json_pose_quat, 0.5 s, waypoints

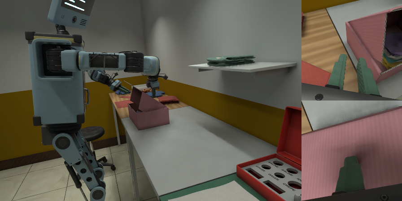R 509 13 186, 4 29 -96, -2 -96 -29, 0. L 368 267 198, 77 -33 -55, -51 -84 -20, 20. Base. Camera 148 -1209 466, 26 94 -24, 95 -29 -10
{"right": {"position": [0.509, 0.013, 0.186], "rotation": [0.147, -0.989, 0.012, -0.016], "gripper": 0.000}, "left": {"position": [0.368, 0.267, 0.198], "rotation": [0.041, 0.834, -0.280, 0.473], "gripper": 0.020}, "base": [0.000, 0.000, 0.000]}

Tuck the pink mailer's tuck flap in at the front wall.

{"right": {"position": [0.510, 0.013, 0.185], "gripper": 0.002}, "left": {"position": [0.366, 0.266, 0.233], "rotation": [0.099, 0.662, -0.518, 0.532], "gripper": 0.024}}
